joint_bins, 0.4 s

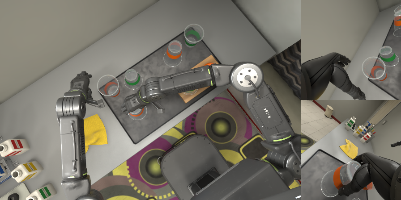R joints 104 11 -112 81 118 -38 -18, 526 102 122, 0 0 -100, 22 97 0, 71, tips 13 -2 104, 18 81 106, 3 81 105, -10 82 102, -23 78 91. L joints 109 37 -104 68 102 -57 4, 672 200 241, 0 0 -100, -90 44 0, 81, tips 13 11 103, 17 -89 104, 3 -90 105, -10 -90 102, -24 -88 86. Torso joints 681. Base. Camera 388 95 1025, 14 -7 -99, -57 -82 -2

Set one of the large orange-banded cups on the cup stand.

128 128 128 128 128 128 128 178 128 133 128 128 124 128 128 123 128 128 124 128 128 123 129 128 128 128 128 128 128 128 255 128 128 128 128 128 128 128 128 128 128 128 128 128 128 128 128 128 128 128
